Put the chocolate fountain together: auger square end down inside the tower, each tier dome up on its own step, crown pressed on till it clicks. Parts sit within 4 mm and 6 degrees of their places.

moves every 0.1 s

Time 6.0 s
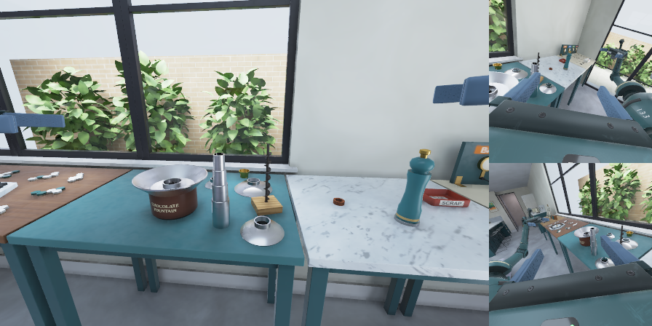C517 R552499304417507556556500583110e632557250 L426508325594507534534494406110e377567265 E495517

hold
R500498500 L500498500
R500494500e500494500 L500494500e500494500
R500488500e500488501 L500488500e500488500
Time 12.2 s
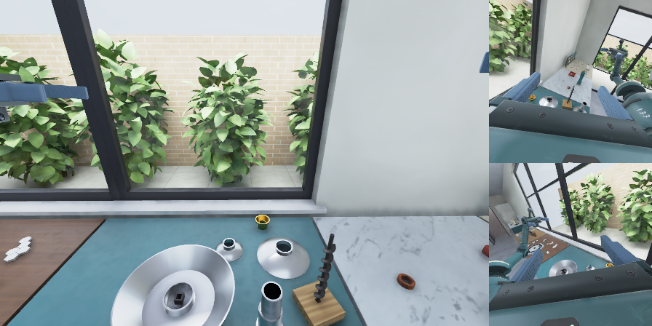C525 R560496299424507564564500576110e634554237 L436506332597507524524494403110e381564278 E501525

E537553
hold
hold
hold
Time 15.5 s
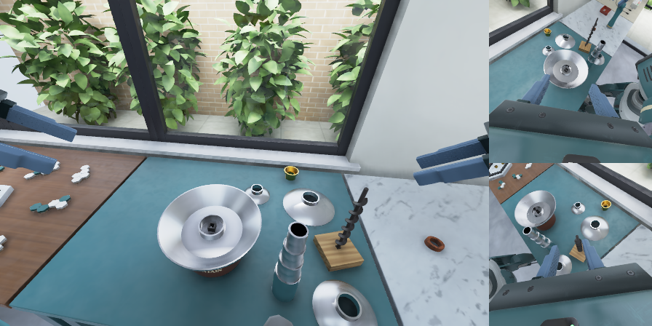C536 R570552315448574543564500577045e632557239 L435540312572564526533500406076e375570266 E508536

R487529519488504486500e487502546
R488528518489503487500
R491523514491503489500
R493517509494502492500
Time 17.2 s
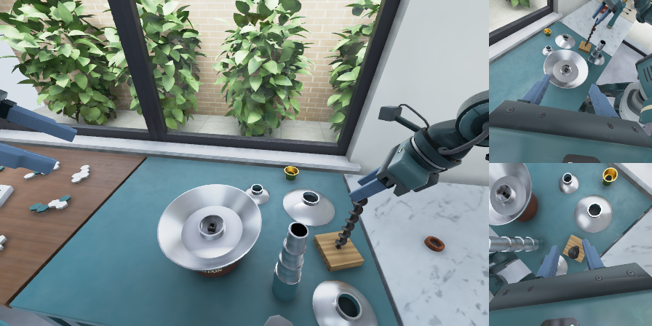C536 R560575328466589532569500573045e622564261 L435540312572564526533500406076e375570266 E508536

hold
hold
R500500500500500501460
R500500500500500501460
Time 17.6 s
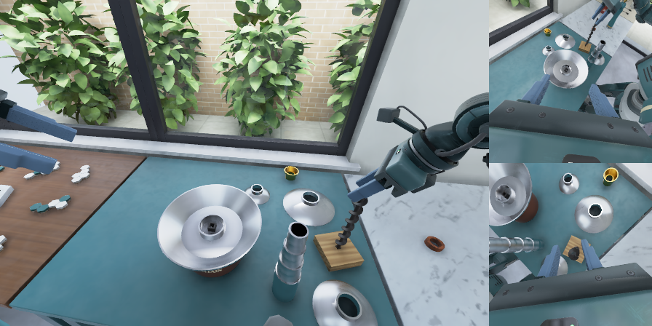C536 R559575328465588532568500573037e622564261 L435540312572564526533500406076e375570266 E508536

R500500500500500500460
hold
hold
hold
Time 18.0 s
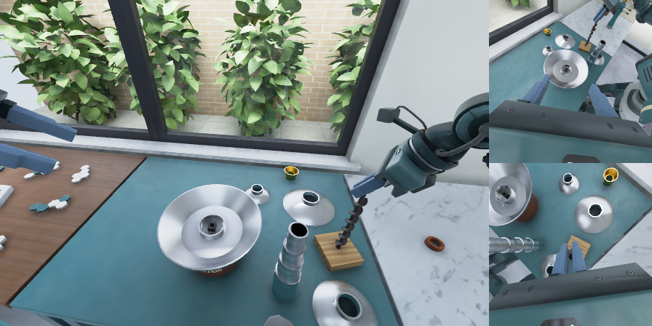C536 R559575328466588532568500573008e622564261 L435540312572564526533500406076e375570266 E508536

hold
hold
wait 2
R500490500
R500480500
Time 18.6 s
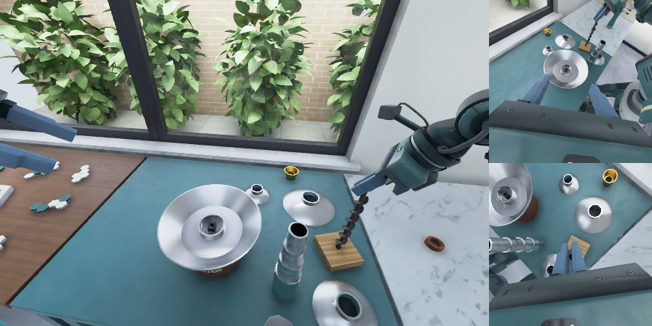C536 R559573328466588532568500573007e622563262 L435540312572564526533500406076e375570266 E508536

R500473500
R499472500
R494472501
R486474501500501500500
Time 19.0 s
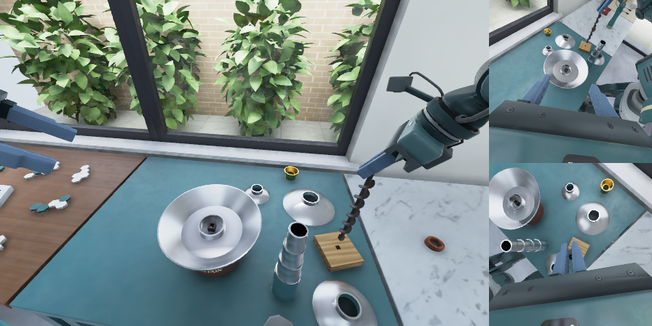C536 R558561328466588532569500573007e620559267 L435540312572564526533500406076e375570266 E508536

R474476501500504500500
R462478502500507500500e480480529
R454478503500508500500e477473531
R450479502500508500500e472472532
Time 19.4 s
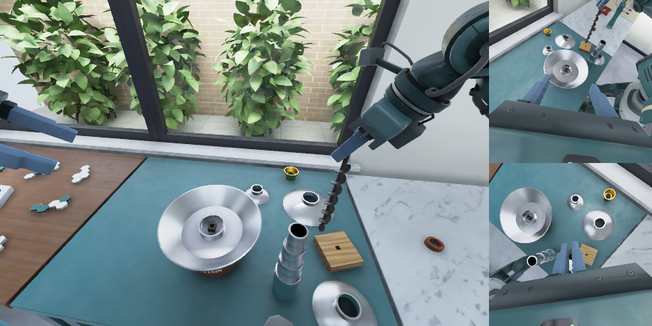C536 R541552329469588535575500566007e612550279 L435540312572564526533500406076e375570266 E508536

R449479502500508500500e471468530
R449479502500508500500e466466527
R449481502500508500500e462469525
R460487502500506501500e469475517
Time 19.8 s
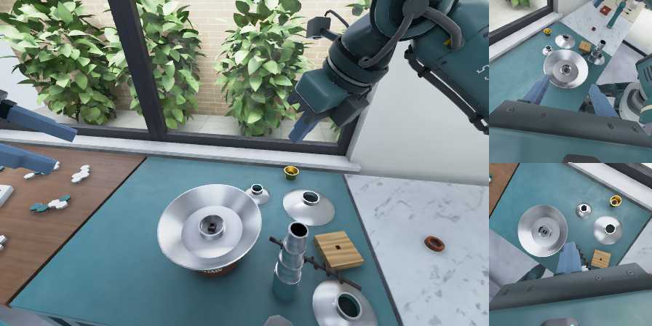C536 R520544330474589538582500557000e598537291 L435540312572564526533500406076e375570266 E508536

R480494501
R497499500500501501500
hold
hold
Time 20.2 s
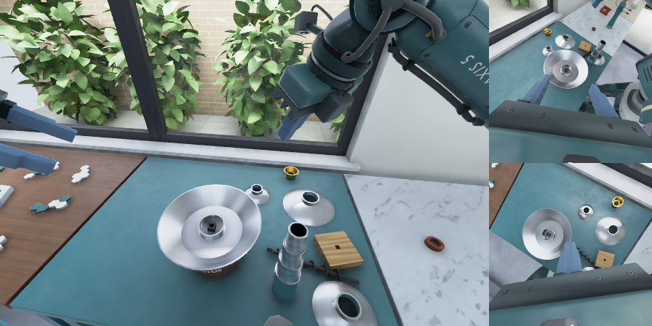C536 R517543330474588539583501555000e594534292 L435540312572564526533500406076e375570266 E508536

hold
R503506498498503501540
R507513497497507502500
R512521495495511504500
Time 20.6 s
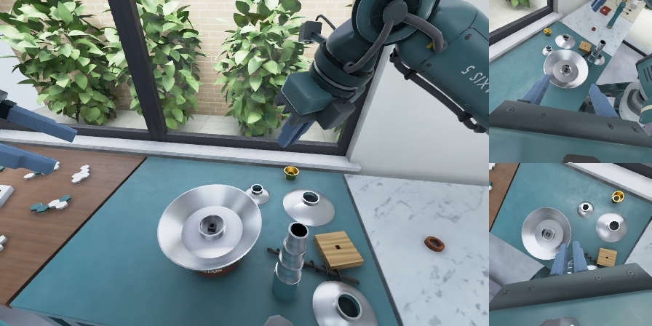C536 R519545329474589538586503551011e596535292 L435540312572564526533500406076e375570266 E508536

R515526493493514505500
R516528492493514505500
R514526493494512504500
R511520494495510504500
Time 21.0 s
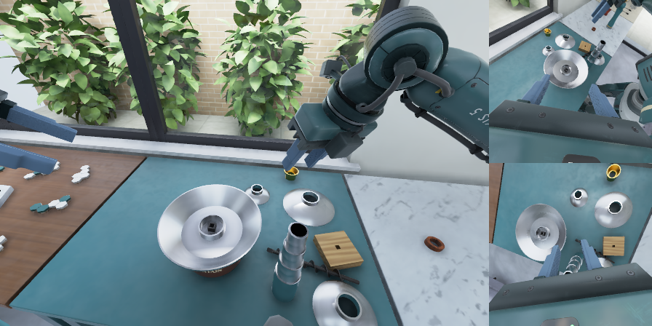C536 R525557326475590534594514532040e602543288 L435540312572564526533500406076e375570266 E508536

R508516495496509503500
R510518495495512504500
R512523494493514505500
R515526493492516506500
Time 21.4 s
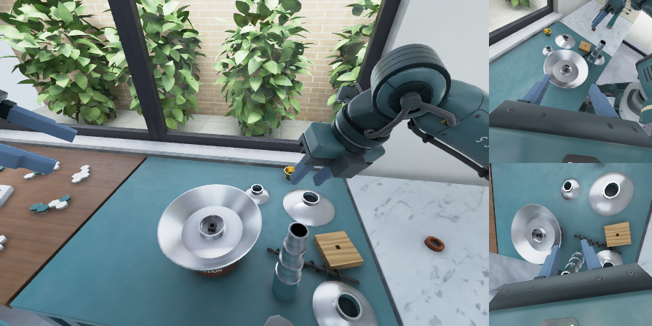C536 R530566324475591532597522513040e607548284 L435540312572564526533500406076e375570266 E508536

R515528492492516506500
R516529492493517506500
R517529491493516505500
R518528491492516505500
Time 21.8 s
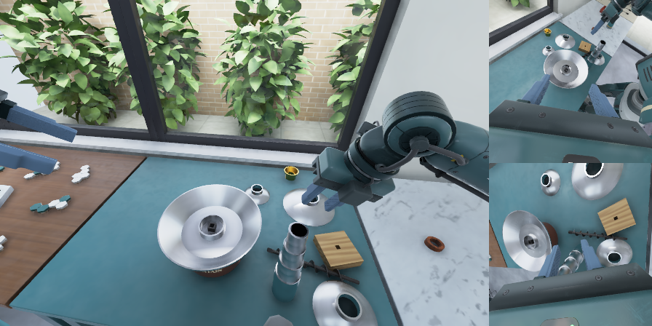C536 R536576321474592529595530490040e614555276 L435540312572564526533500406076e375570266 E508536

R519528491492516506500
R519526490492516506500
R518524490493516506500
R515519492493516506500
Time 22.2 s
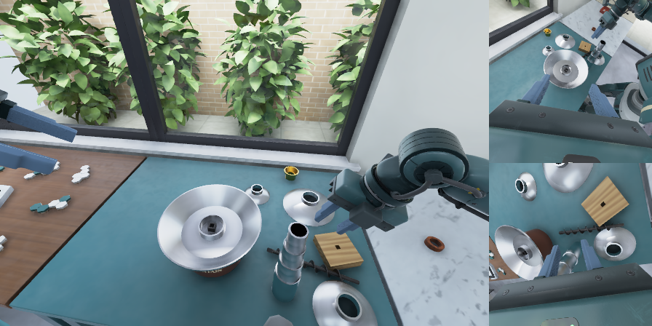C536 R544588317472593525587535465040e620561266 L435540312572564526533500406076e375570266 E508536

R512515494492516505500
R511513495492516505500
R510513495492516506500
R511512494493516506500
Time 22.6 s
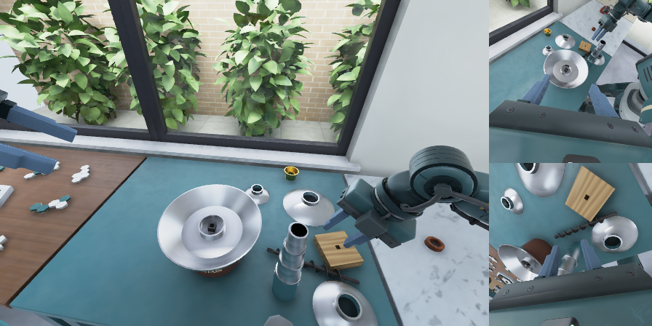C536 R549594314469593521570537439040e624563259 L435540312572564526533500406076e375570266 E508536

R511512495493517506500
R510512495492517506500
R510512495492516506500
R511512494492516506500
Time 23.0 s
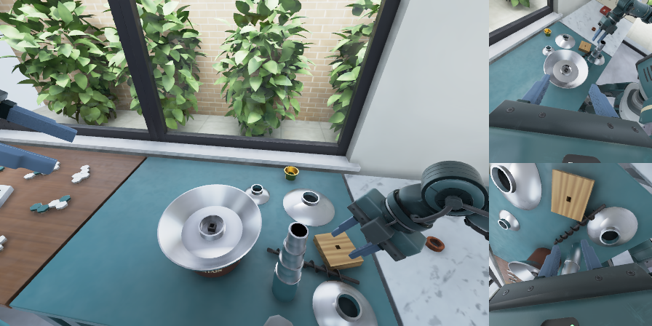C536 R554600312466592519550535421040e627563252 L435540312572564526533500406076e375570266 E508536

R511512494492516506500
R511511495493517505500
R512511495493517505500
R512512494492516506500
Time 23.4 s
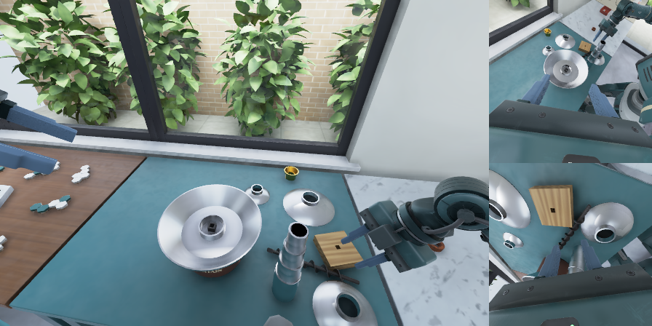C536 R559604310462591518526529408040e629563245 L435540312572564526533500406076e375570266 E508536

R512512494492516506500
R511511495493517506500
R511511495493517506500
R512512494492516506500
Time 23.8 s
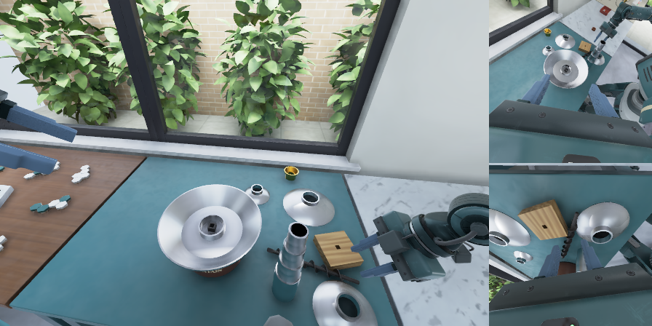C536 R563609307458589518500519402040e631561238 L435540312572564526533500406076e375570266 E508536

R512512494492516506500
R512512495492516506500
R512511495492516506500
R511510495493515505500
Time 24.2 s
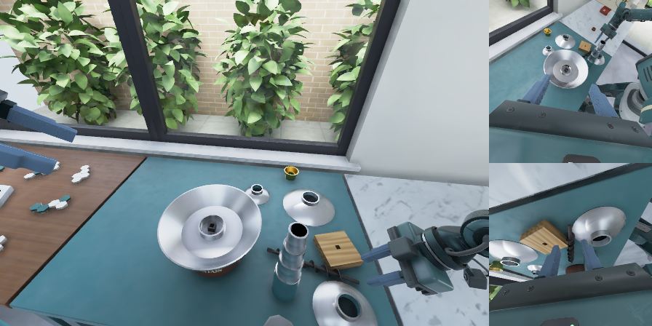C536 R568614305454587517476507403040e633559232 L435540312572564526533500406076e375570266 E508536

R510509495494514504500
R508508496495511503500
R506505498497507503500
hold
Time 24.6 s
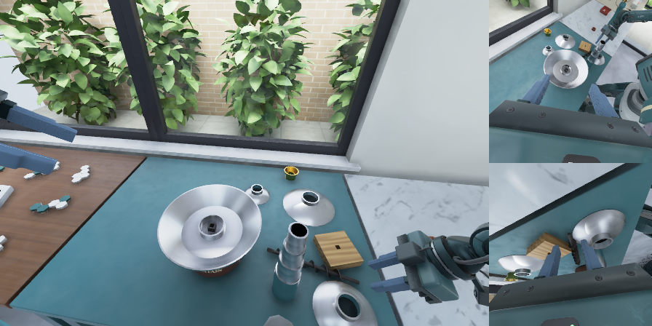C536 R571617304453586519463500407040e633556228 L435540312572564526533500406076e375570266 E508536

hold
hold
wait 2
R496507503500501499478
R493514505
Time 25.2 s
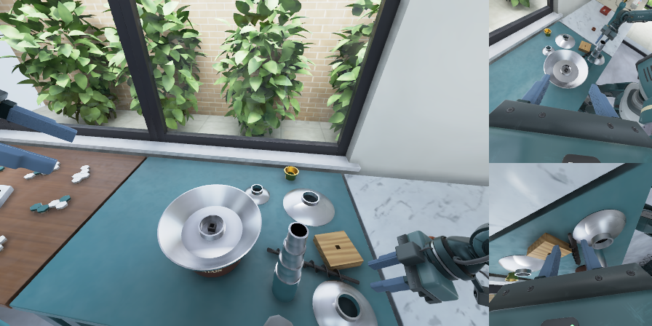C536 R571618304453586519463500407035e633557229 L435540312572564526533500406076e375570266 E508536

R491518505499501499500
R492517504
R493515504
R494512503
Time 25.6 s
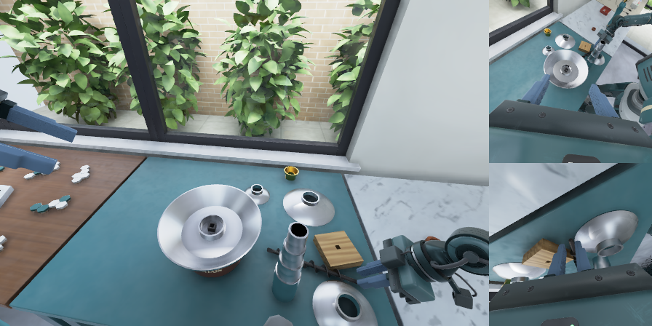C536 R567625306454587519462500408018e632563233 L435540312572564526533500406076e375570266 E508536

R494511502500500499500
R495510502500500499482
R497506501
R498502499
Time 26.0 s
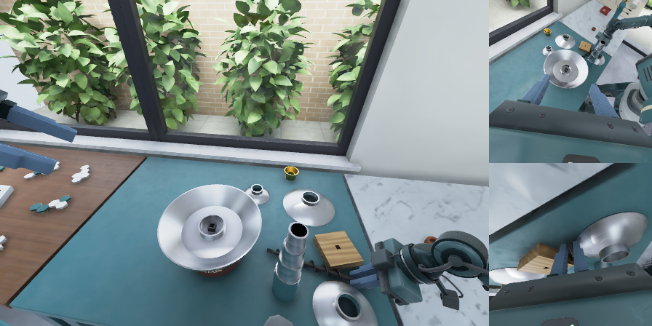C536 R565629307455587519462500408009e630566235 L435540312572564526533500406076e375570266 E508536

hold
hold
hold
hold
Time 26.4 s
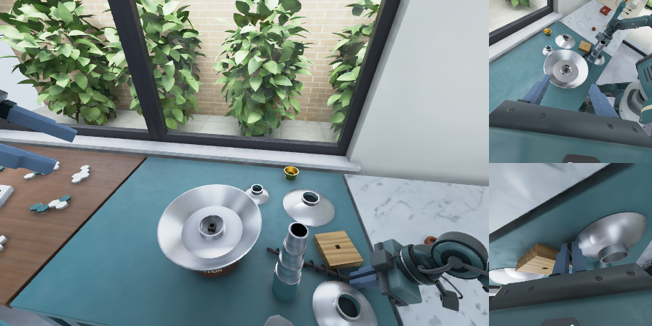C536 R565629307455587519462500408007e631566234 L435540312572564526533500406076e375570266 E508536

hold
R500491500
R500482500
R500475501
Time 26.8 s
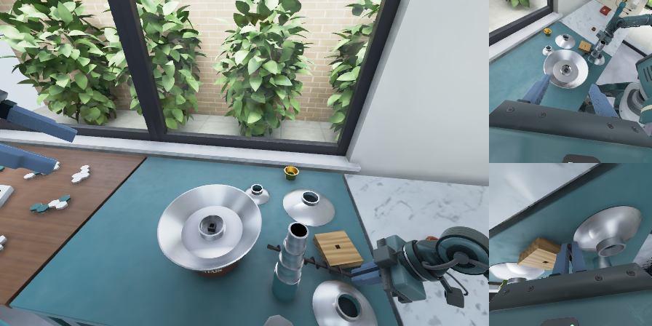C536 R565624307455587519462500408007e631564234 L435540312572564526533500406076e375570266 E508536

R500474501
R502474503
R502475504
R502479506502497500500
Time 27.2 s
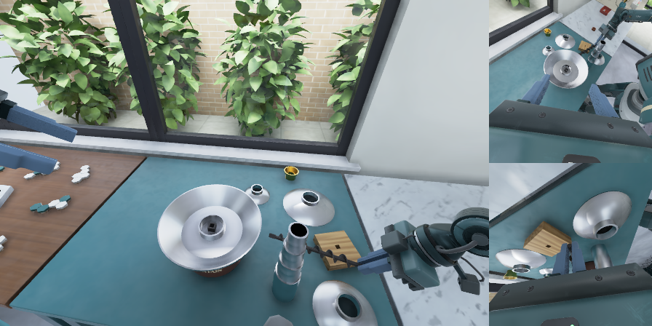C536 R566613308455587519462500408007e632561234 L435540312572564526533500406076e375570266 E508536

R503482507504494499500
R506478512506491499500
R508471518507488498500
R509466522508486498500e499495514
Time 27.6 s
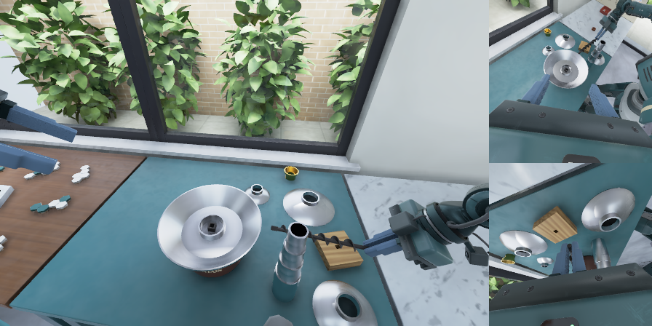C536 R568605312454587520474508404007e632560237 L435540312572564526533500406076e375570266 E508536

R510463524509485498500
R511462524510485497500
R511462524510486497500
R510462524509486497500
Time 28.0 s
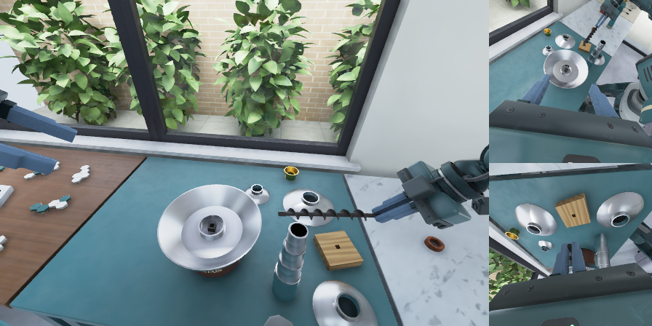C536 R573587323453586521498523403007e630558244 L435540312572564526533500406076e375570266 E508536

R510463523509486497500
R510465522509486498500
R509468520508488498500
R507476515506491498500
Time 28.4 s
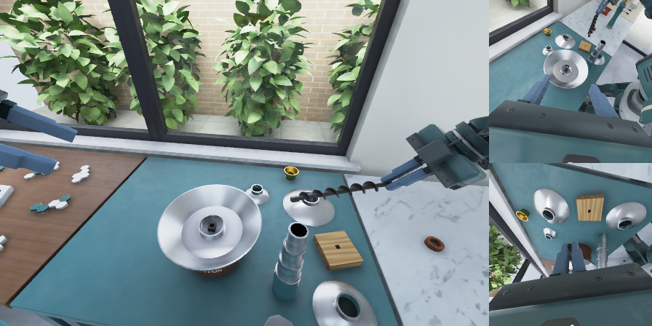C536 R577572332452585522517534408007e628556254 L435540312572564526533500406076e375570266 E508536

R504484510504494499500
R502493505
R501498502
hold
hold
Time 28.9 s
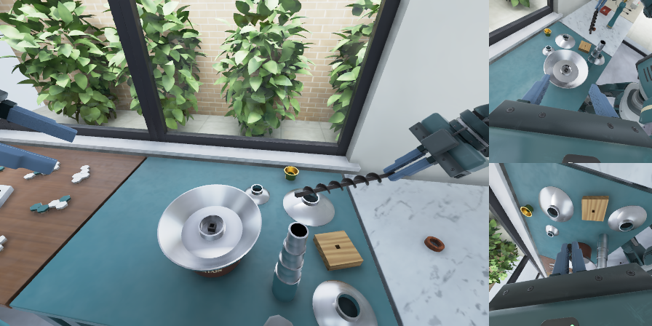C536 R578570334451585522521536409007e627555257 L435540312572564526533500406076e375570266 E508536

R493496500502497499500
R485490501505493499500
R476484502508490499500
R469480502510487499500
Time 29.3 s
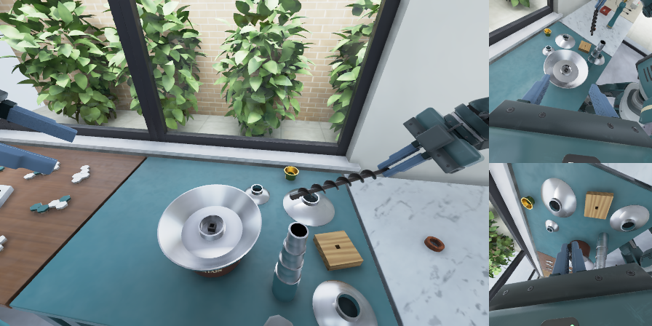C536 R572566334451584523529541414007e625555260 L435540312572564526533500406076e375570266 E508536

R464478501511485499500
R462478501511485499500
R466481500509488499500
R471485500508489499500
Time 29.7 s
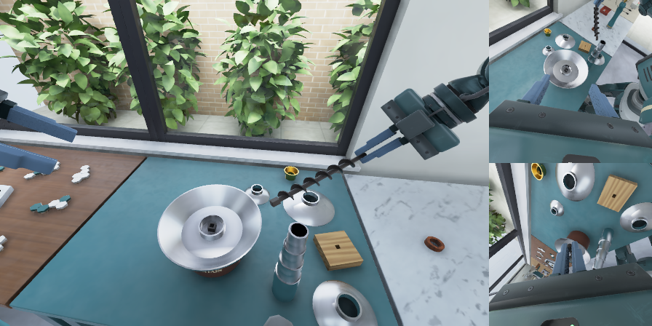C536 R558557335448581526546552428007e621553267 L435540312572564526533500406076e375570266 E508536

R473488499508489499500
R473488500509487499500
R471488499510486499500
R467488498511485499500
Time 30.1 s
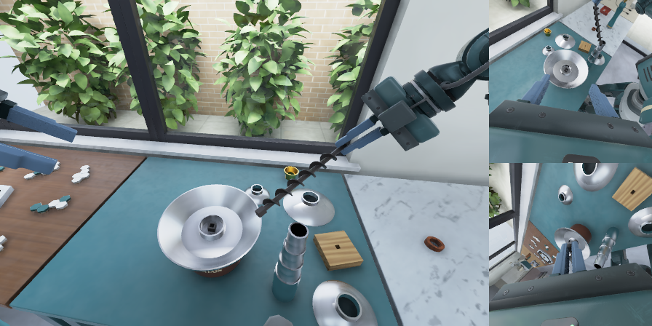C536 R546552334444579526559559446007e617553274 L435540312572564526533500406076e375570266 E508536

R464487498511485499500
R462487498511485499500
R463489497511485499500
R463489497512485499500
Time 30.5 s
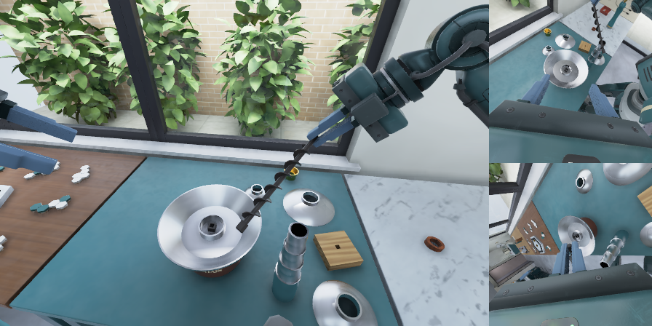C536 R530547334440576526570565470007e610551281 L435540312572564526533500406076e375570266 E508536

R464490497511485499500
R466491497511485499500
R471493497511486499500
R476495498511488499500
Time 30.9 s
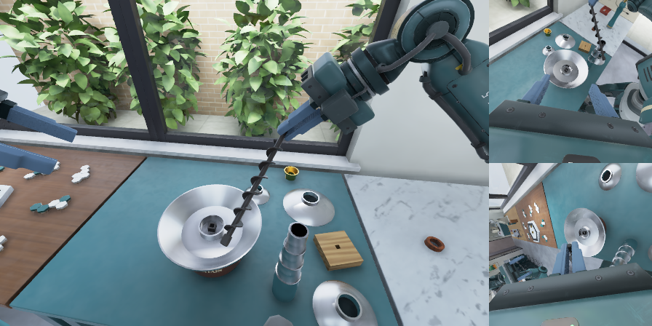C536 R516543332437573525575566497007e602550288 L435540312572564526533500406076e375570266 E508536

R480497498512489499500
R481497499514488499500
R482497499515488499500
R483498499515488499500
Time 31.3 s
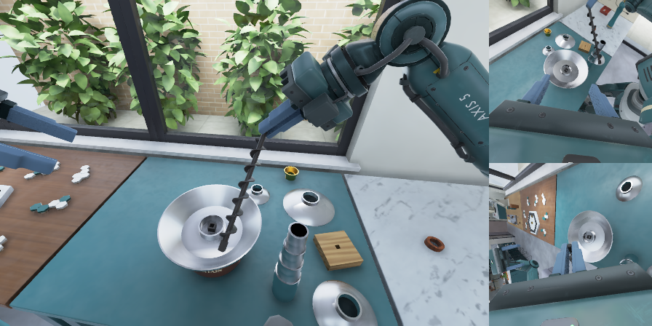C536 R508542332434569528575562523007e598550290 L435540312572564526533500406076e375570266 E508536

R483498498515488499500
R484498499515488499500
R484498498514489499500
R484499498514489499500
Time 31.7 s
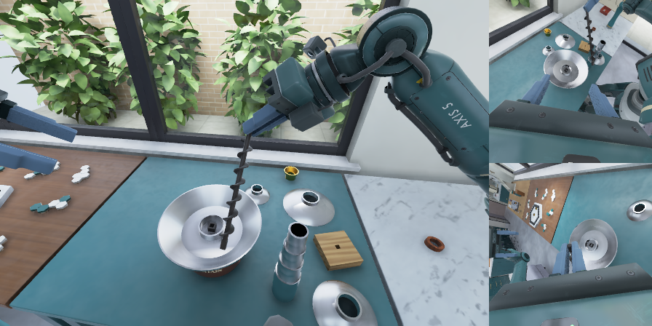C536 R501541331430564530570553548007e595551292 L435540312572564526533500406076e375570266 E508536

R484499498515488499500
R484499499515488499500
R485500498514488499500
R485500498514488499500
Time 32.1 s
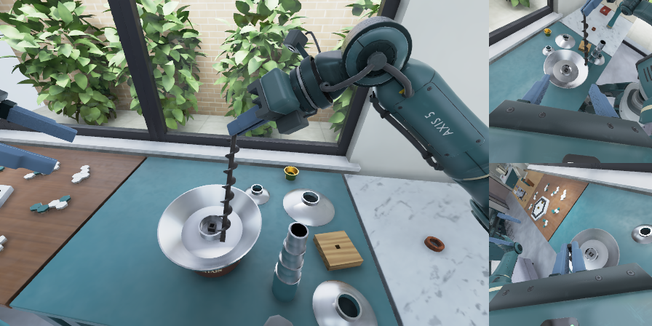C536 R494541331426559531560539569007e592553293 L435540312572564526533500406076e375570266 E508536

R484500498515488499500
R484500498515489499500
R486500498515489499500
R487500498514488498500
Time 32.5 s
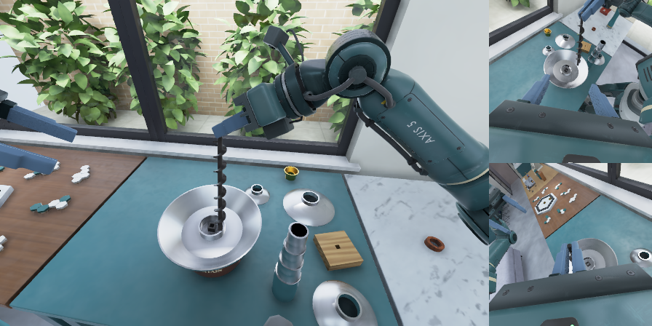C536 R488541330422554530548521585007e589555294 L435540312572564526533500406076e375570266 E508536

R489501498514488498500
R491501498513489499500
R494501499511492500500
R495502499508494500500
